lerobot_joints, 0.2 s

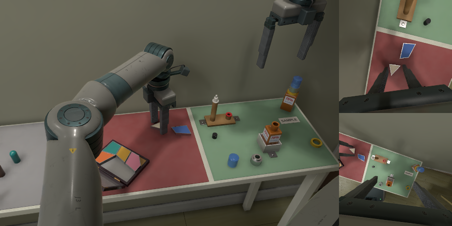R joints 124 55 -103 85 -72 106 -145, 599 -433 1049, 0 0 -100, -6 -100 0, 128. L joints 94 -7 -98 49 99 -86 -27, 714 -101 805, -1 0 -100, -99 -13 1, 51. Torso joints 548. Camera 85 150 1489, 67 -31 -68, -40 -92 2
{"right_j1.pos": 123.9, "right_j2.pos": 54.6, "right_j3.pos": -103.5, "right_j4.pos": 85.3, "right_j5.pos": -71.7, "right_j6.pos": 105.7, "right_j7.pos": -145.5, "right_grip.pos": 100, "left_j1.pos": 93.8, "left_j2.pos": -6.6, "left_j3.pos": -98.4, "left_j4.pos": 49.1, "left_j5.pos": 98.9, "left_j6.pos": -85.7, "left_j7.pos": -27.4, "left_grip.pos": 40, "t1.pos": 548.2}

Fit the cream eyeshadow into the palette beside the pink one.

{"right_j1.pos": 123.9, "right_j2.pos": 54.6, "right_j3.pos": -103.5, "right_j4.pos": 85.3, "right_j5.pos": -71.7, "right_j6.pos": 105.7, "right_j7.pos": -145.5, "right_grip.pos": 100, "left_j1.pos": 93.6, "left_j2.pos": -6.7, "left_j3.pos": -98.4, "left_j4.pos": 48.9, "left_j5.pos": 98.7, "left_j6.pos": -85.6, "left_j7.pos": -27.5, "left_grip.pos": 40, "t1.pos": 548.3}
